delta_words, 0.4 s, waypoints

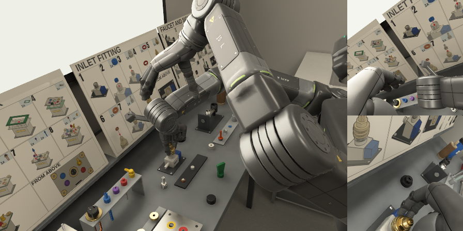R -46 568 749, 0 100 0, 25 0 97, 23, tips 16 28 124, 24 66 125, 6 66 125, -10 41 57, -22 41 51. L -23 289 601, 0 100 0, 97 0 -23, 96, tips 15 12 123, 21 -106 124, 4 -106 125, -13 -107 122, -28 -104 102. Base. Camera 638, -3 51 86, 100 6 0

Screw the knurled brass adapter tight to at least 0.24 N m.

R right 2 up 1 near 1 cw 15 close 15t500517495i498491497m499490497r500501499l500500500 L right 1 up 1 B500500500
